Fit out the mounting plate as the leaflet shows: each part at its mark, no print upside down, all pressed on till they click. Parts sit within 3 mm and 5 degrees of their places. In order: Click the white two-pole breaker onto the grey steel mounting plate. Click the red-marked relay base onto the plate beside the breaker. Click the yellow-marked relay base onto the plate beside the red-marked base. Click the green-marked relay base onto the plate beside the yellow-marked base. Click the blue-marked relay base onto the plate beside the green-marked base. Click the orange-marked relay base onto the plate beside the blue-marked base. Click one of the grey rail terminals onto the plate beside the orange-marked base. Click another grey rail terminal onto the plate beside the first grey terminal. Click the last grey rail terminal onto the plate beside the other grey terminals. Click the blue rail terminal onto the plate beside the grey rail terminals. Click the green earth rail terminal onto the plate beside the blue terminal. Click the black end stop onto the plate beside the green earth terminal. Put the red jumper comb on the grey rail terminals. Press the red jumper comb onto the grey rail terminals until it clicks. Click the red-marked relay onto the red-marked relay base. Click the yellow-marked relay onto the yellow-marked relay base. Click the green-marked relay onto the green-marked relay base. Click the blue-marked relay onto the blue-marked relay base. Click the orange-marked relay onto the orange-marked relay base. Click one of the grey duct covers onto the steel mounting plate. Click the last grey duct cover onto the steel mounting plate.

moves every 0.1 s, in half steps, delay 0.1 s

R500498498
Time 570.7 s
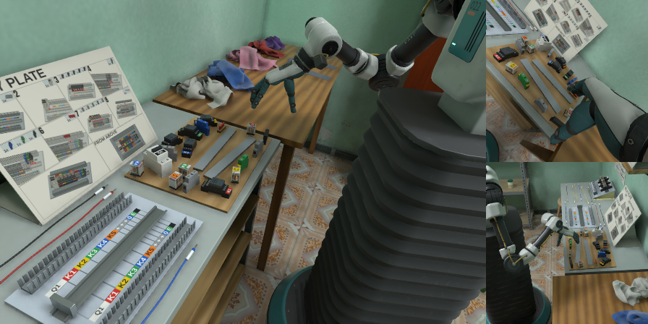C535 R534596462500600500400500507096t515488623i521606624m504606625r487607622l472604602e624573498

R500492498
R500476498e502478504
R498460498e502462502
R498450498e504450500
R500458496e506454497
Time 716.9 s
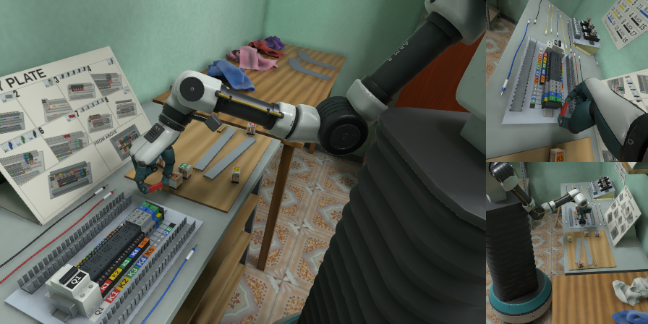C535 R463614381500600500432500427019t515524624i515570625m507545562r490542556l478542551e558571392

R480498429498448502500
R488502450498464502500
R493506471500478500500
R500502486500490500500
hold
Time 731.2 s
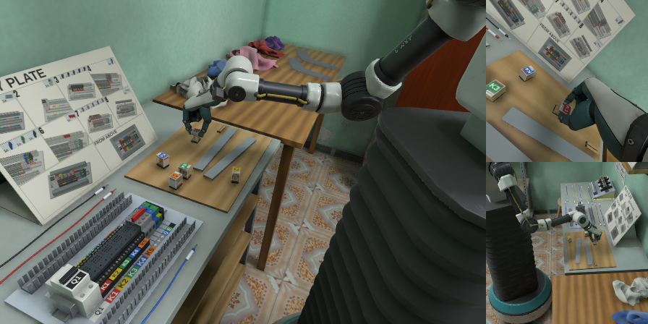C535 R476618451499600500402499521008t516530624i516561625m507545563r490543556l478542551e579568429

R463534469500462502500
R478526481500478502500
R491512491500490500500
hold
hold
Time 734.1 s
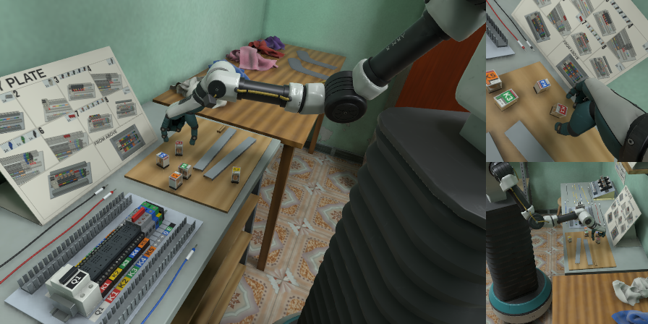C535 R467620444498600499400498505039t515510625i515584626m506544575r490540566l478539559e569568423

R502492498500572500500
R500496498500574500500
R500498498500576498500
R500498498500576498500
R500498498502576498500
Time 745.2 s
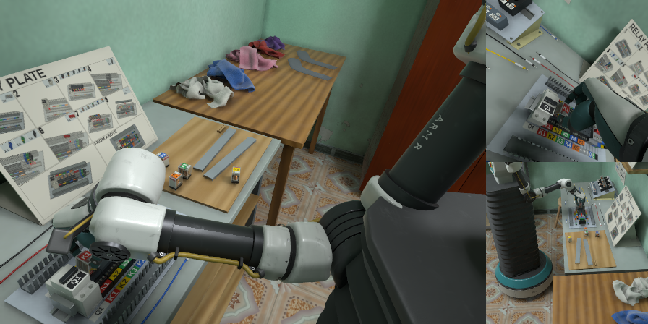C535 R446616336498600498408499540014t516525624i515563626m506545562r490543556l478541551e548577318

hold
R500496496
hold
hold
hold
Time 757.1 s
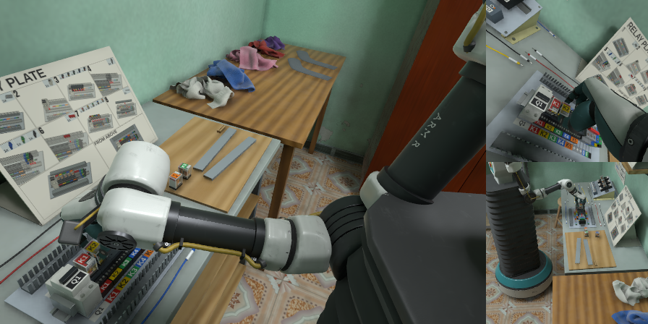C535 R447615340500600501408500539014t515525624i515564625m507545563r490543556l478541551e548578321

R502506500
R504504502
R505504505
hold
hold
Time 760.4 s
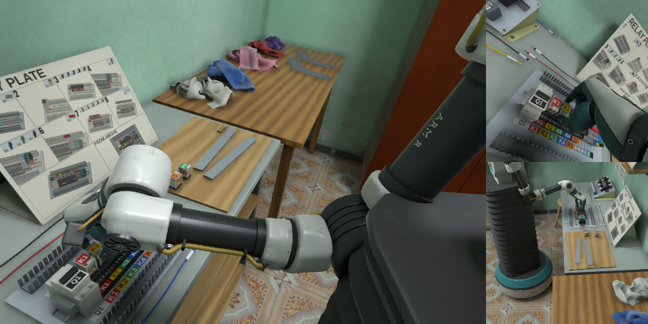C535 R448617341500600500408500539015t514525624i516564625m507545563r490543556l478541551e549578322

R509484507t500490500i500512500m500499503r500499502l500499501
R518474520502502500500t501484500i500520500m500499507r501497503l501497503
R529472542502506502500t501489500i500515500m500498507r500498506l501498505
R543476563500508500500m500500506r500499504
R558486587500510500500i499501500m500500504r500500503l500500502
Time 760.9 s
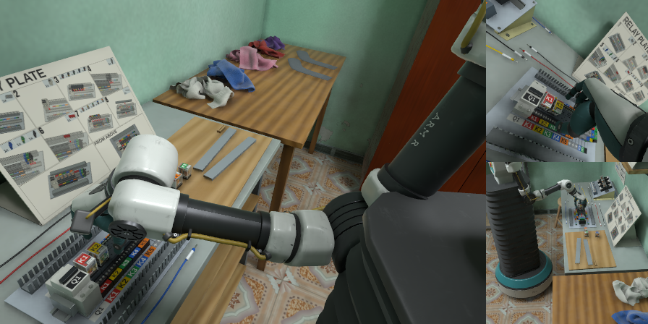C535 R451614346500600500409500541038t515510624i516583625m507543569r490540560l479539554e551579325

R566492603500512500500m500500503r500500502l500500502
R572496609500512500500t500501500r500500502
R572496609500512500500r500500502l500500502
R572496609500512500500r500500502
R572496609500512498500r500500502l500500502
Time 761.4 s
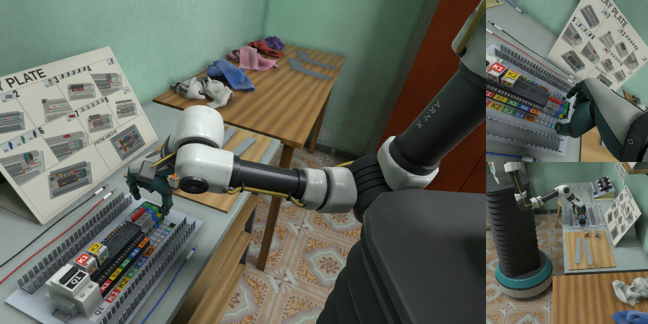C535 R467613371500600500413500550039t515510624i515584625m507543574r490540564l478539558e568577353

R570496607500512498500
R568498607502512500500
R561504594502510500500
R551512579500508500500
R534518554500506500500
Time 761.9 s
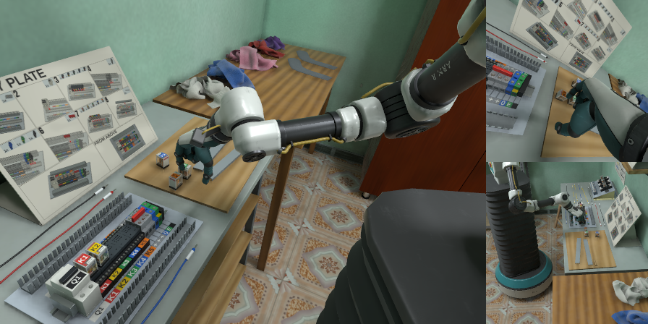C535 R485613399500600501419500558039t515510624i515584625m507543574r490540566l478539560e585553388

R520518533500504500500
R509512513
hold
hold
hold
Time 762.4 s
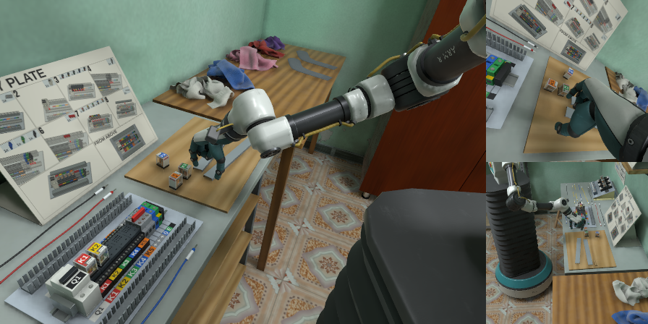C535 R490617407500600500421500561039t515510624i515584625m507543574r490540566l478539560e587544394

hold
hold
R498498498
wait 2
B499499502
B496495506
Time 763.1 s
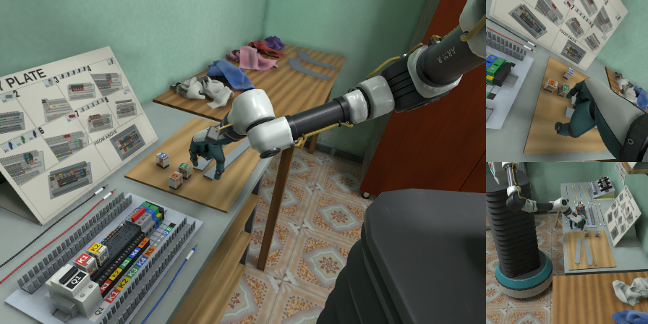C535 R490617407500600500421500561039t515510624i515584625m507543574r490540566l478539560e587545394

B493489512
B489484519
B485479524
B482475529
B481472532
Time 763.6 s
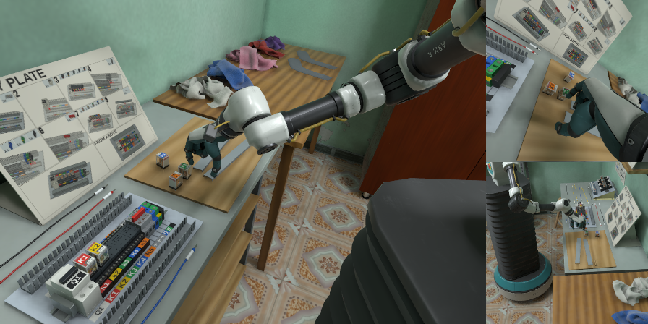C535 R487617410500600500417500555039t515510624i515584625m507543574r490540566l478539560e585545401

B479469535
B478469537
B478469537
R498496496 B479469536
B480471533
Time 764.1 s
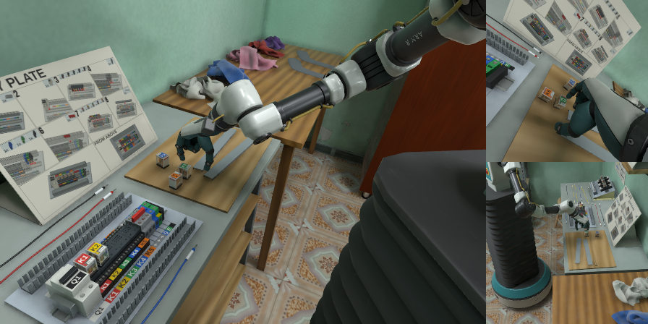C535 R481617414500600500410500544039t515510624i515584625m507543574r490540566l478539560e580545419

B482474530
B485478525
B488483520
B492488514
B496494508
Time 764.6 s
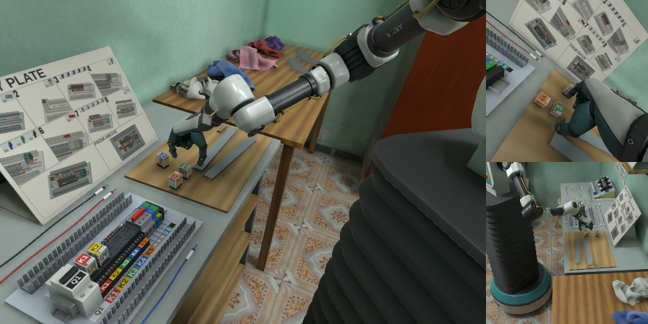C535 R476617417500600500406500535039t515510624i515584625m507543574r490540566l478539560e574545432

hold
hold
hold
hold
hold
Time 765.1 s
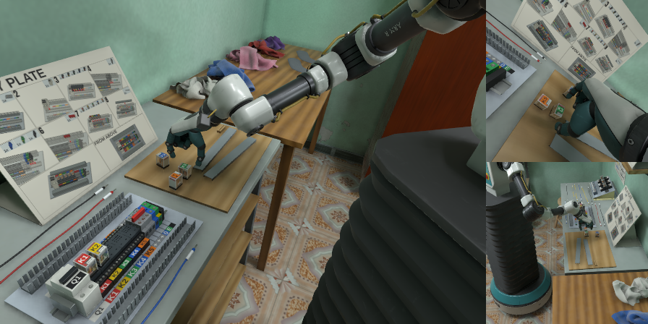C535 R476617416500600500406500534039t515510624i515584625m507543574r490540566l478539560e573545434

R498508502t500512501i500488500
R496518502
R496526498500502500500t500511500i500488500
R498530496t500510500i501487500
R500526498t500510500i501487500
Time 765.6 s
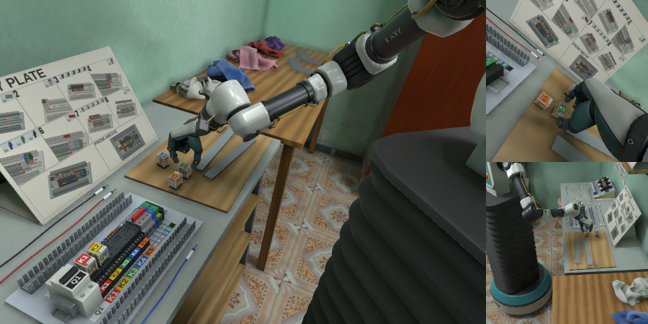C535 R475622417500600500406500534020t515522625i515571626m507543574r490540566l478539560e573549430

R500516498t500510500i500493500
R500508498t500503498i500495498
Rt501509497i501490496m500501498r500500498l501501498
Rt502514495i503484494m500500497r500500497
Rt502516496i503484495m500500497r500500497l501501497
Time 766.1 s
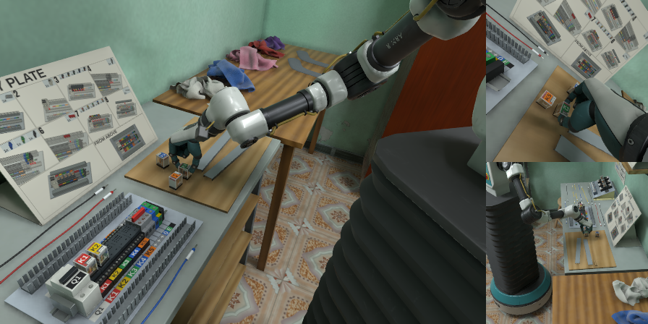C535 R475624417500600500406500534014t515526624i515565625m507544572r490540565l479539558e574554426

Rm500500497r500500497
Rm500500497r500500497l500500498
Rm500500497r500500497l500500498
R500496498
R500484498m500500497r500501497l500501498
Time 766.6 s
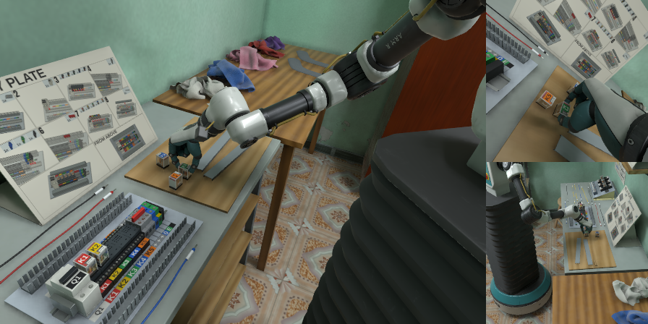C535 R475624417500600500406500534013t515526624i516564625m507544568r490540560l479540555e574554426

R498462496
R497438490m500500497r500501498l500501498
R491428473
R484428450m500501498r500501498l500501498
R474444428500502500500
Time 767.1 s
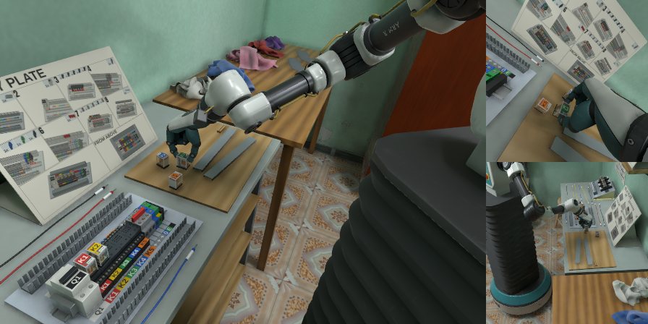C535 R474613414500600500406500535013t515526624i516564625m507544564r490541557l478541552e571545434

R468466410
R464484397498502500500
R459492384
R456498376500502500500
R455498374
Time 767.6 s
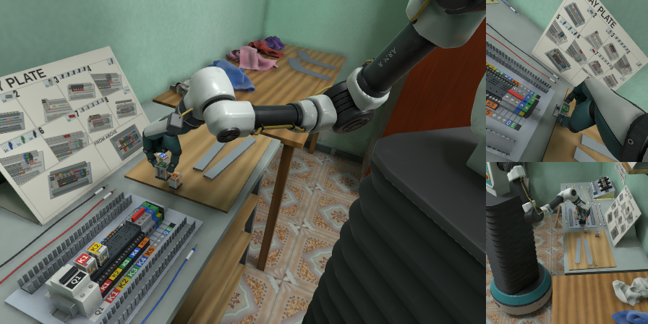C535 R465606389500600499407500536014t515526624i516564625m507545563r490542556l478542551e566568409

R455498374500504500500
R456498376
R460504380500502502500
R466518395500502502500t503516496r499501500
R474532416
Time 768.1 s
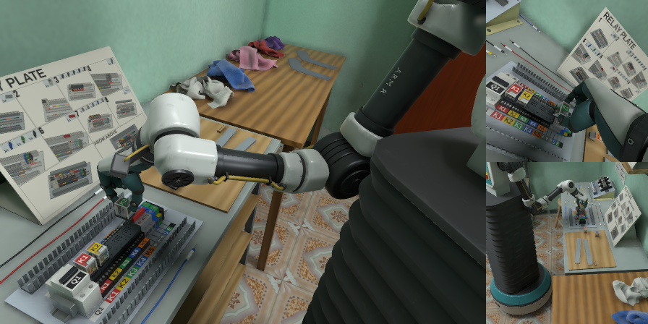C535 R454607358499600499408500538014t515526624i516564625m507545563r490542556l478542551e555578366

R483534444
R490526467
R496512485
hold
hold
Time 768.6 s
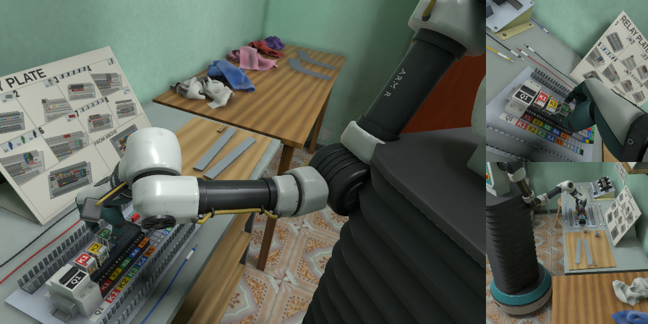C535 R450614348499600499408500539014t516526624i516564625m507545563r490543556l478542551e551576354

R504498498
hold
hold
R504496498
hold
hold
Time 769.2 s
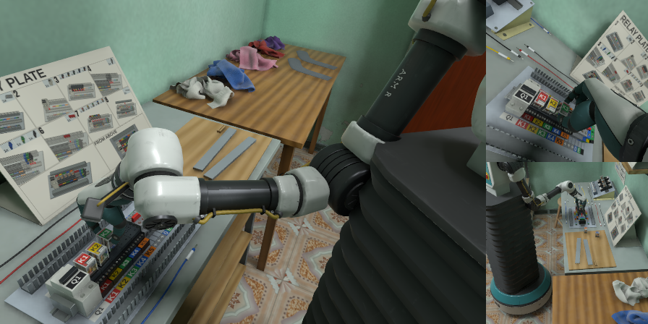C535 R450614348499600499408500539014t516526624i516564625m507545563r490543556l478542551e552576354

hold
R502498498
R502500498500496500500
R502506498
R502508498
R502506498
hold
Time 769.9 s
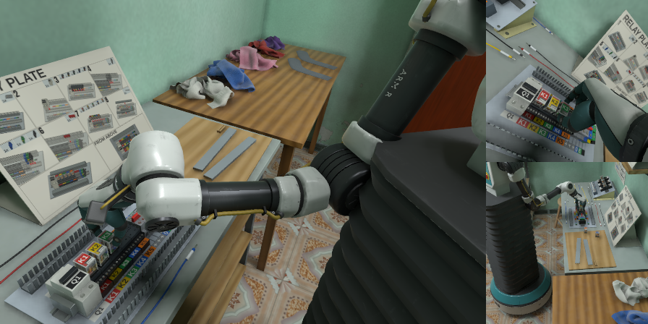C535 R451616348499600499407500537014t516526624i516564625m507545563r490543556l478542551e552576354

R502498500
hold
hold
hold
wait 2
R500498500
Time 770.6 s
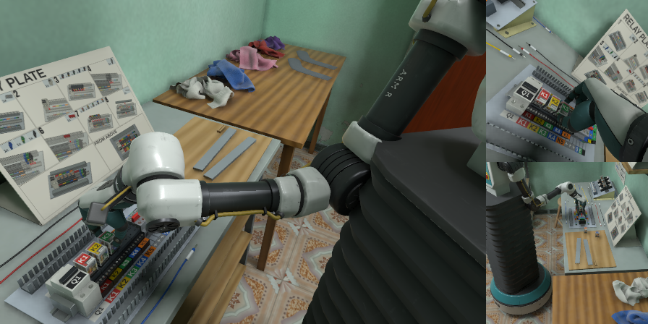C535 R451616348499600499407500537014t516526624i516564625m507545563r490543556l478542551e552576354

hold
hold
hold
R502504498t501522493i503480493
R502512498t501524492i503478492
R502520498
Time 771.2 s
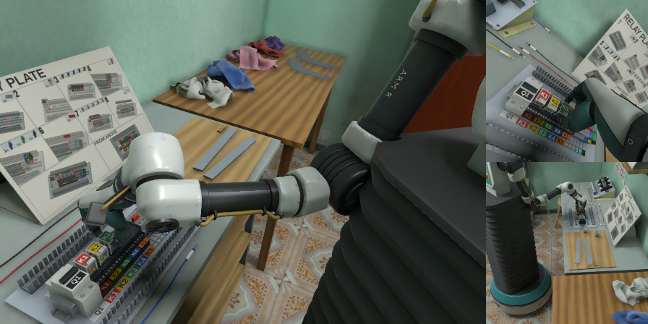C535 R450617348499600499407500537013t516526624i516564625m507545563r490543556l478542551e552576354

R502524498
R502524500
Rt502523493i504477492
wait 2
R504516500t501512497i502489496
R504508500t500501500i500501500
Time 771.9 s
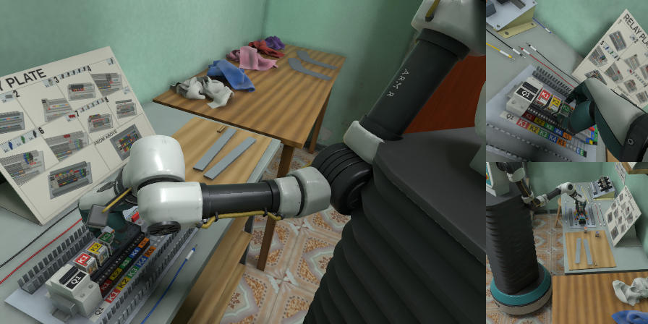C535 R450617348498600498407499537013t515525624i515563625m507545563r490543556l478542551e552576354

R504504500t500498500i500503500
R502498500t500496500i500504500
R502484498t500490500i500512500m500499503r500499502l500499501
R502468500500498502500t499487500i499514500m500499506r501497503l501498505
R504462515500492502500t499493500m500500506r500498506l500499503
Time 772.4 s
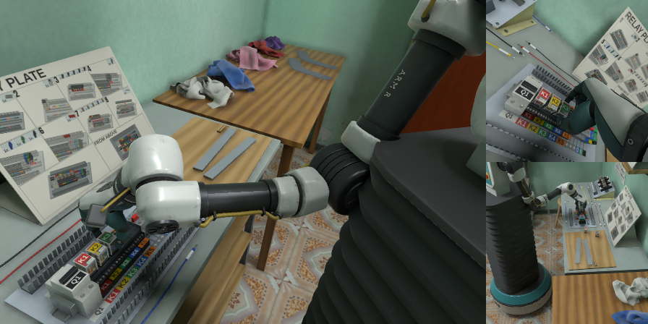C535 R450617348499600499407500537022t516520624i515570625m507544564r490542556l478542551e552576354

R506462535502482500500m499500506r500499504l501499505
R508474565502468500500m499500505l501499504
R510488588500458500500m500500504r500500502
R511496608500448500500i500500501r500500502l500500502
R514496617500442500500m500500501r500500502
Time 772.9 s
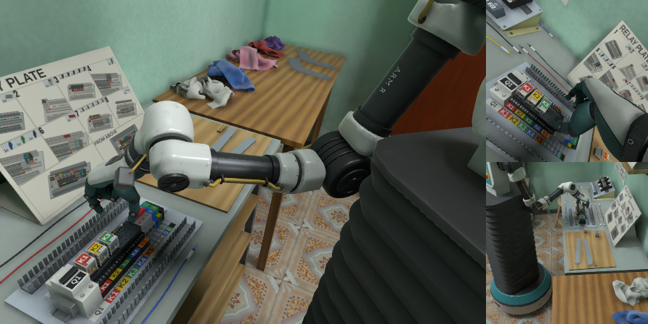C535 R452611360499600499402499518034t515513624i515580625m506544573r490540563l479539558e554577370

R516496621500438500500r500500502l500500501
R516496621500438500500r500500502
R514494617500442500500
R511496608500446500500
R510496602498448500500
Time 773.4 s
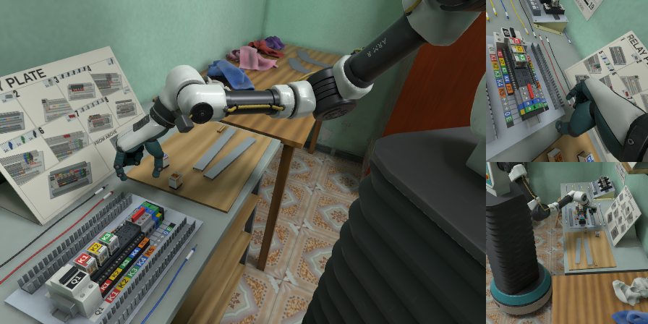C535 R455611391500600500406500466034t515513624i515580626m506544574r490540566l478539559e556560416

R510496602498450500500
R510496602500452500500
R509508596500454500500
R508524588500456500500
R509532563500466500500
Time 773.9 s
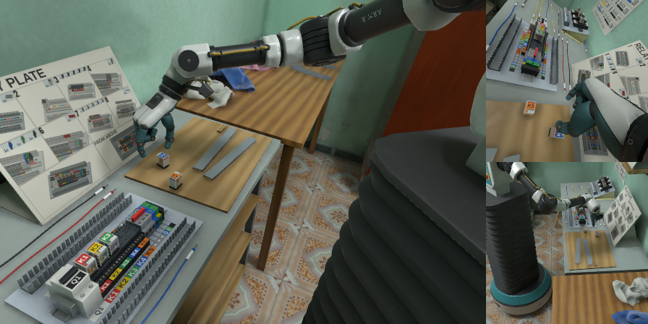C535 R457611417500600500430500429034t515513624i515580626m506544574r490540566l478539559e549540431

R508530537500476500500
R506516517
R504504504
hold
hold
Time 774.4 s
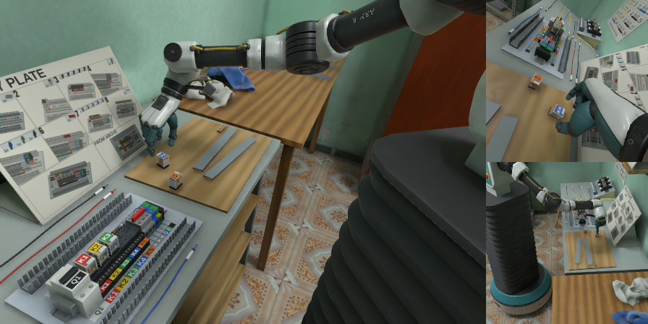C535 R458618427500600500444500417034t515513624i515580626m506544574r490540566l478539559e541543425

R502496496500498500500
hold
hold
R502512496t500505501i500494500
R502526496
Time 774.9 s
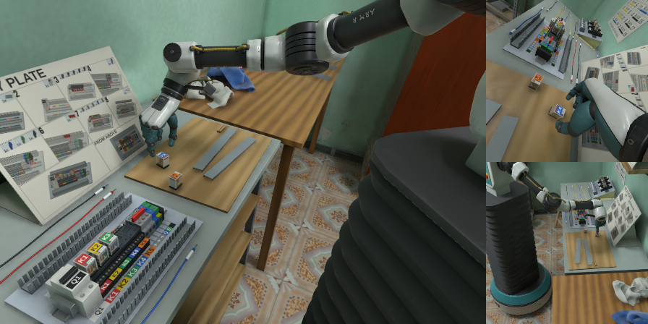C535 R458618427500600499444499417034t515513624i515580626m506544574r490540566l478539559e541543425

R502528496502500498500t500505500i500494499
R500520496t500505500i500493500
R502512498t500504500i500494500
R502506498t500504500i500495500
R502500498t500505500i500493500
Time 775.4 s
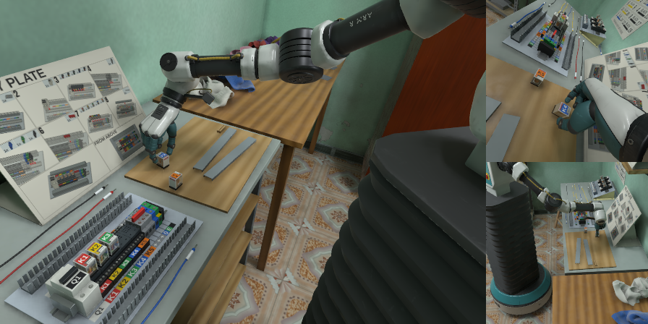C535 R458624427501600500445501417022t515520625i515570626m506543574r490540566l478539559e537546420

Rt500505500
Rt500505500i501494500
Rt500505500i501493500
Rt500506500i501493500
Rt500501499i500498499
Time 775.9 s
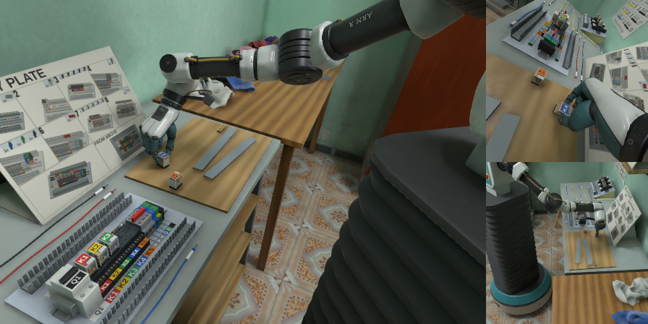C535 R458625427501600500445501417011t515527625i516562626m506543574r490540566l478539559e537547419

Rt501507498i501492497
Rt501513496i502487495m500500497r500500497l500500497
Rt501518495i502484494l501500497
R505492495t501517495m500500497r500500497
Rm500500497r500500497l501501498
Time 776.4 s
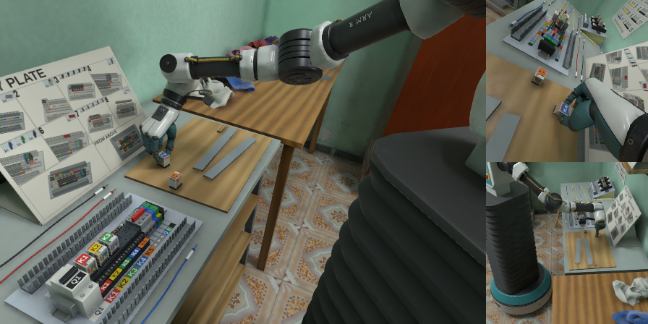C535 R458625427501600500445501417009t515528624i516560625m506544572r490540563l479540557e537547419

Rm500500497l501500498
Rm500500497r500500497l500500498
Rm500500497r500500497l500500498
hold
R500490498500504500500m500500497r500501498l500501498
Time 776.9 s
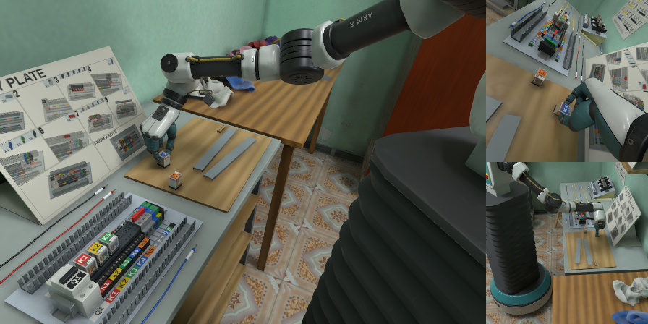C535 R458625427501600500445501417008t515529624i516560625m506544567r490540559l479540554e538547420

R500482498500512500500
R500478496500524500500m500500497l500501498
R501480492500540500500m500501498r500501499
R501486488500552500500
R500492486500558500500
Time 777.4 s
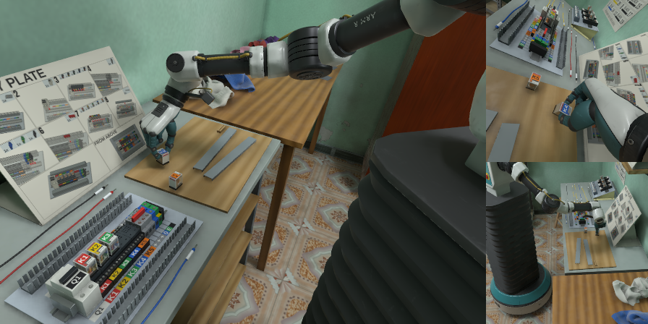C535 R458622426501600500432501427009t515529624i516560625m506545563r490541557l478541551e544545425

R497496488500560502500r499501499
R495498487500562502500
R496498485498560500500
R496496485498560500500
R495496487500564500500
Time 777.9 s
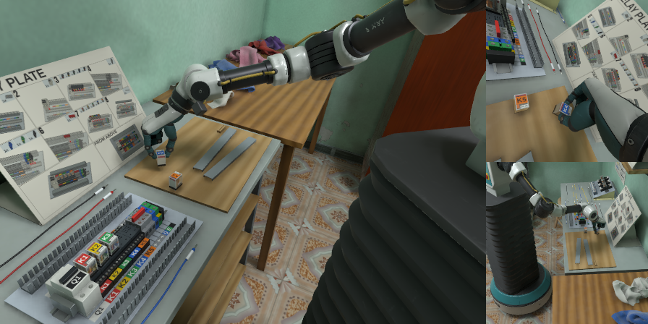C535 R457621424501600499404501471009t515529624i516560625m506545563r490542556l478541551e556547429

R495498487500568500500
R495498487500572500500
R494496485500576500500
R493500487502572500500
R495504487502564498500
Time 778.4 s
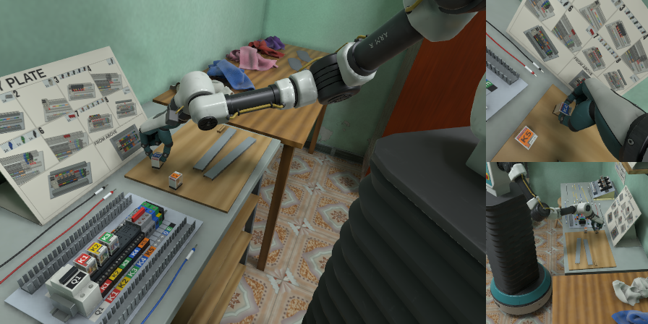C535 R456621421500600498405501530009t515529624i516560625m506545563r490542556l478541551e559558420

R497512492500546498500
R499516494500530498500
R500514498
R500506498500506500500
hold
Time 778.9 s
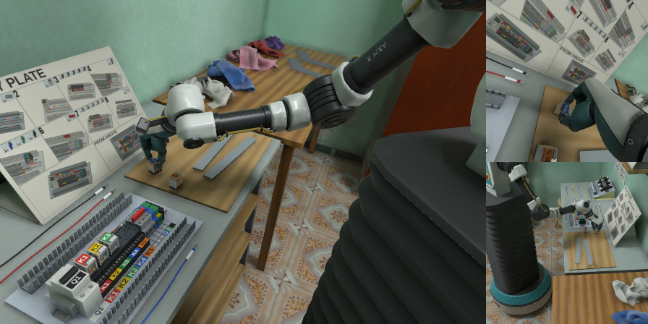C535 R455624419501600498422502562009t515529624i516560625m506545563r490542556l478541551e555566408

R502496498
hold
Rt501510498i501490497r500501500
Rt500502500i500498500r500501500
Rt500498500i500502500r500499500
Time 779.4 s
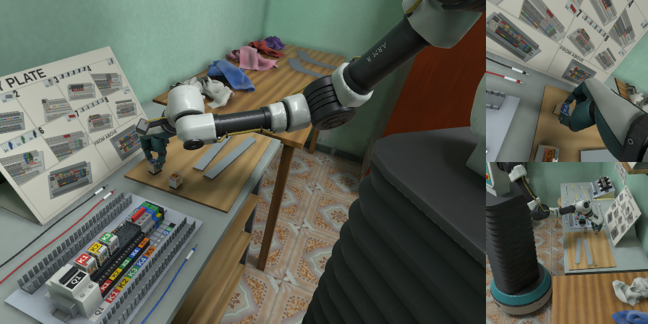C535 R455624419500600498422502563009t515529624i516560625m506545563r490542556l478541551e555566407

Rt500496500i500503500r500499500
Rt500493499i499510499m500500502r500499501l500499501
Rt500481500i499522500m500501504r500500504l501498503
Rt501485500i500519500m500499506r500499503l501498505
Rm500500506r500499506
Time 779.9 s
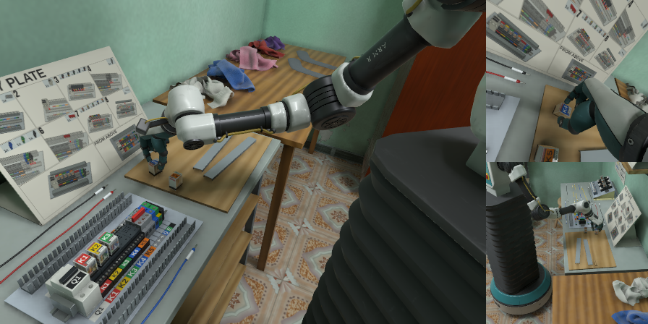C535 R455624419500600498422502563025t514519624i515573626m506545565r490541558l478540552e555566407

Rt500498500m500499505
Rm500499505r500500504l500500502
Rr500500502
Rr500500502l500500502
hold
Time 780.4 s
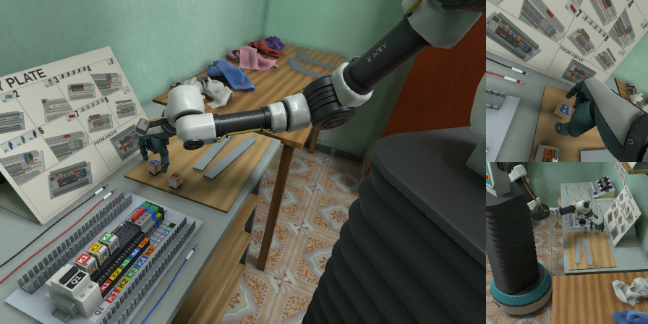C535 R455624419500600498422502563039t515510624i515584626m506544574r490540565l478539558e555566408

R500496498r500500501l500500502
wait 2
R500492498502498500500
R500480498502492500500
R502470498500480500500
R502464498500464500500
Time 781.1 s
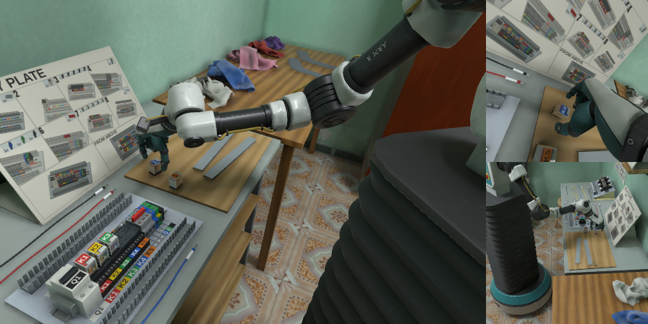C535 R455622419500600499420501559039t515510624i515584626m506544574r490540566l478539560e555565408

R502468498500450500500
R502478498500436500500
R502490498500428500500
R500496498500424502500
R500496498500426502500
